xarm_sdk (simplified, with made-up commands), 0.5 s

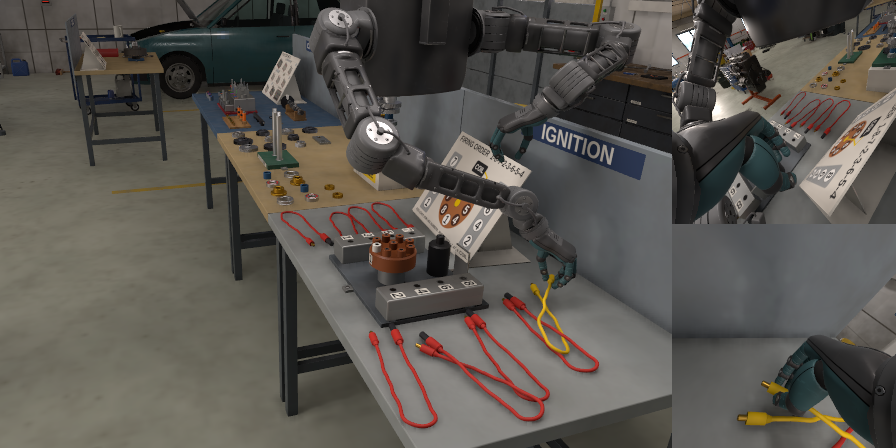R 504 113 858, -11 12 -99, 76 65 0, 10, tips 15 32 124, 22 56 126, 4 57 125, -13 52 123. L 313 109 1112, -16 13 -98, 60 80 1, 25, tips 15 -27 124, 21 -67 125, 4 -67 125, -12 -67 122. Base. Camera 1330 -917 1500, -81 43 -39, 46 89 2
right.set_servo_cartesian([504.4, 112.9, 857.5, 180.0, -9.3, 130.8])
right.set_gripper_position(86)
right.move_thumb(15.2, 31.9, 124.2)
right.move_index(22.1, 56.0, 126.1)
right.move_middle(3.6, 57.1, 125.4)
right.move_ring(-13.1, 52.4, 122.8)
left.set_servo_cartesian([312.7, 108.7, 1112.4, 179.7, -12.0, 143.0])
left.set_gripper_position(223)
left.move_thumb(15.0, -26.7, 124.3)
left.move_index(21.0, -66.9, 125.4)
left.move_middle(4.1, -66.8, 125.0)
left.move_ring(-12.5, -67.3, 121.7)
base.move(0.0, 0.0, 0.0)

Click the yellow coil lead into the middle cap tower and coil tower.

right.set_servo_cartesian([498.5, 23.1, 889.6, 180.5, -9.6, 152.9])
right.set_gripper_position(0)
right.move_thumb(17.3, 56.5, 115.4)
right.move_index(19.6, 40.1, 120.2)
right.move_middle(4.7, 48.7, 122.3)
right.move_ring(-12.3, 48.9, 121.7)
left.set_servo_cartesian([312.5, 108.5, 1112.3, 179.6, -12.0, 143.0])
left.set_gripper_position(221)
left.move_thumb(15.2, -26.4, 124.4)
left.move_index(21.0, -67.5, 125.5)
left.move_middle(4.1, -66.2, 125.5)
